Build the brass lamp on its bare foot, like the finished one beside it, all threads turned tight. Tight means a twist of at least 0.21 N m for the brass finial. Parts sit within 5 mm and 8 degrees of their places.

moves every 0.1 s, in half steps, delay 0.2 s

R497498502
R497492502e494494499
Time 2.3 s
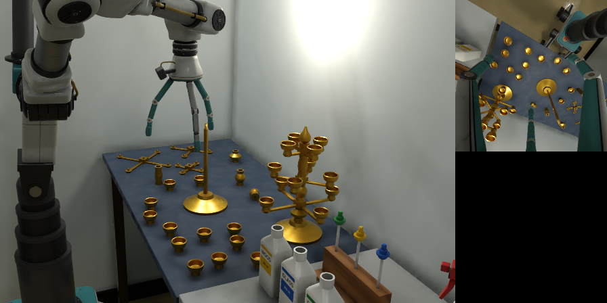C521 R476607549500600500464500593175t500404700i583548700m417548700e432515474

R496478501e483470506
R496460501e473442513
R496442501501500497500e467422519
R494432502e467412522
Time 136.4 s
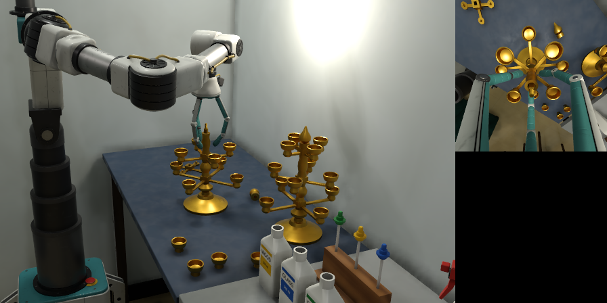C521 R486631604500600500551500414042t500473700i524514700m477514700e460567520

R494374513500494500500e515456512
R483400554500474500500
R472444600500450500500
R465500633497434499500
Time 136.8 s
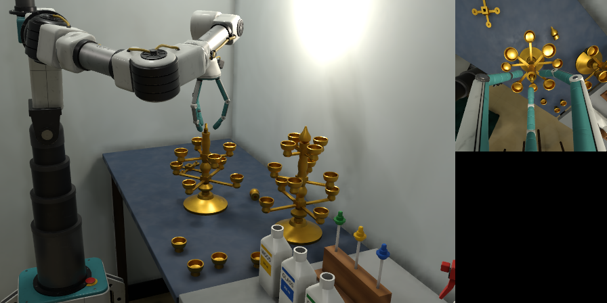C521 R486616605500600501553501415043t500472700i524514700m476514700e462562521

R461544645497426499500
R460574643499422498500
R461592638502422499500
R463606629502422499500
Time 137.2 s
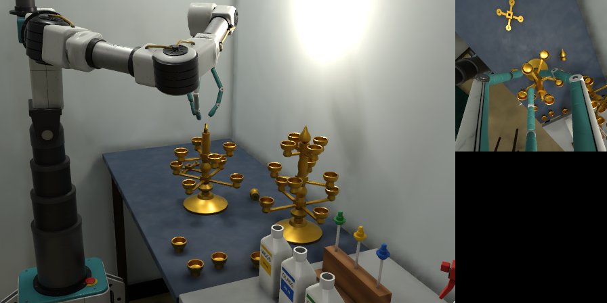C521 R482616625500600499578500438043t500472700i524514700m476514700e471562537

R465614626502422499500
R464620621502422499500
R467624617502422499500
R468628612502422499500
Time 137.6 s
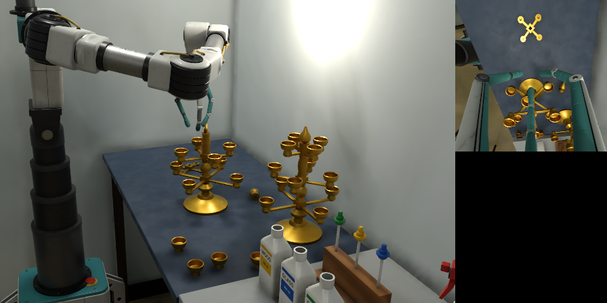C521 R477632645500600499597500476043t500472700i524514700m476514700e477570556

R469630606502422499500
R470634601502422499500
R473634594502424499500
R477618577502434499500
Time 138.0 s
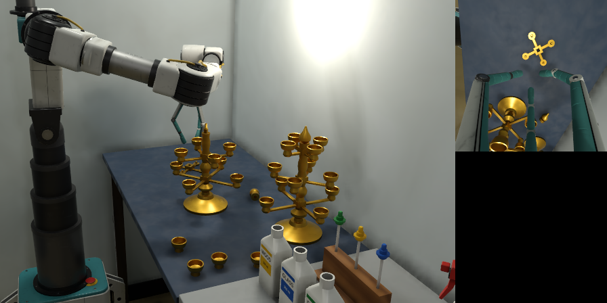C521 R472653663500600500598500518043t500472700i524514700m476514700e478579573

R483594559502448499500
R490560535502466499500
hold
hold
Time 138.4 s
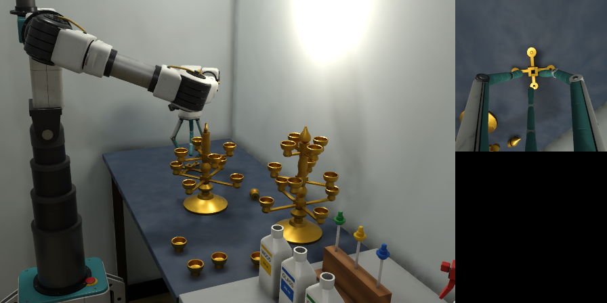C521 R469671675500600500586500551043t500472700i524514700m476514700e475587586

hold
hold
hold
hold
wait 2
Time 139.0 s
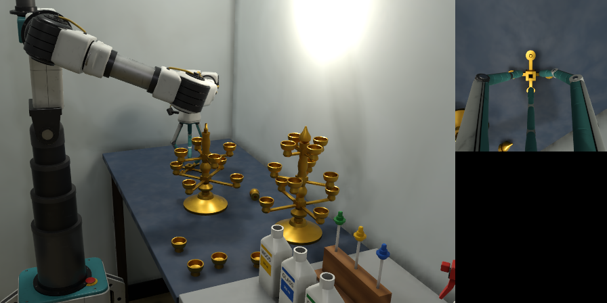C521 R469674676500600500583500555043t500472700i524514700m476514700e474589588

hold
R498520501
R498540501t500503500i497498500m503499500
R498542501t500505500i495497500m505498500
R497528502t500505500i495497500m505498500
Rt500505500i496498500m505497500
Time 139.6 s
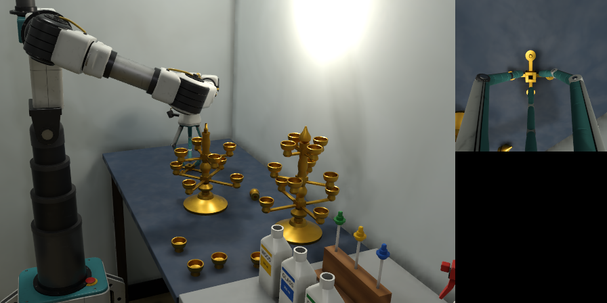C521 R469677676500600500584500555039t500474700i522513700m477513700e474590588

Rt500503499i496498499m504497499
Rt500507498i492495497m508495497
Rt500510497i487492495m512493496
Rt500510497
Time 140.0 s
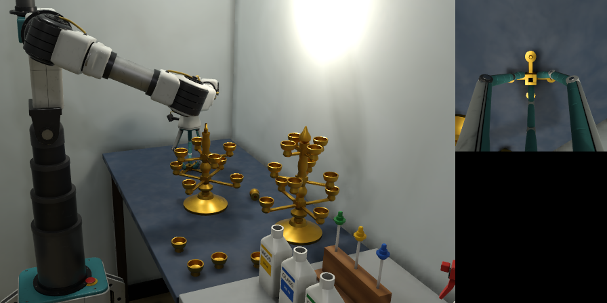C521 R469680676500600500584500555028t500478699i517510699m484509699e473591588

R498488501t500508498i490493497m507496498
R498468501t500505499i493494498m504498499
R498446501499500498500i493493497
R498430501
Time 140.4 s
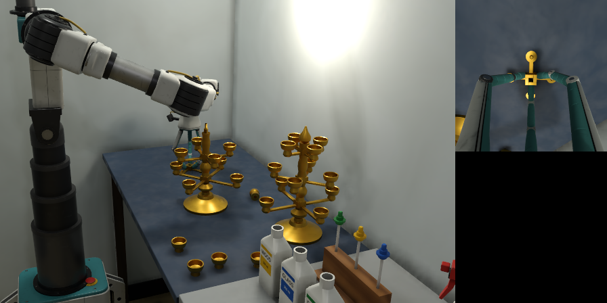C521 R469680676500600500583500555025t500480699i516510699m485509698e473591589

R497436499t500507498i492493497m506497498
R498456501t500508497i491492496m507497497
Rt500509497i490491496m508496497
Ri489490496m509495497
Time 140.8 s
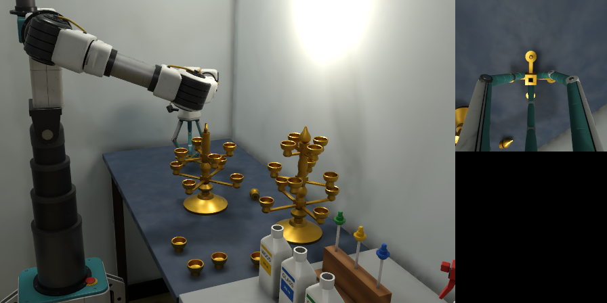C521 R469670676501600500583500555025t500479699i516510699m485509699e475587588

Ri489490495
hold
Rm508496497
R498482494
R502454484
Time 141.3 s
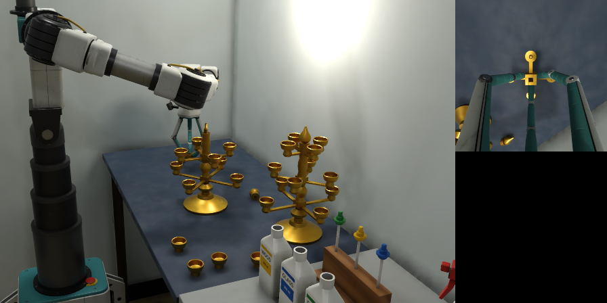C521 R469669676500600500584500555024t500480698i516510699m486508698e475586588

R507420467
R512392449500498500500
R515378431
R519372416
